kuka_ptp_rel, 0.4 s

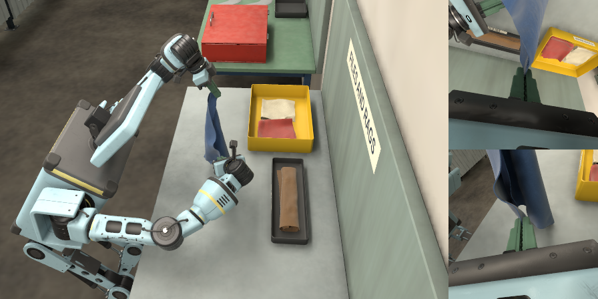R joints 118 7 -62 59 128 -82 -63, 548 95 154, -41 79 -45, 89 46 0, 2. L joints 166 24 -78 73 94 -114 -126, 534 173 400, 48 8 -88, -9 99 5, 2. Torso joints 297. Base. Camera 706 -1136 1276, -9 75 -65, 100 9 -3

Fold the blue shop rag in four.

R: PTP_REL {A1 2.53, A2 4.82, A3 -1.69, A4 6.94, A5 -0.85, A6 3.11, A7 6.06}
R: GRIP(1.1)
L: PTP_REL {A1 -0.05, A2 0.02, A3 -0.01, A4 0.05, A5 -0.01, A6 0.03, A7 0.02}
L: GRIP(0.7)
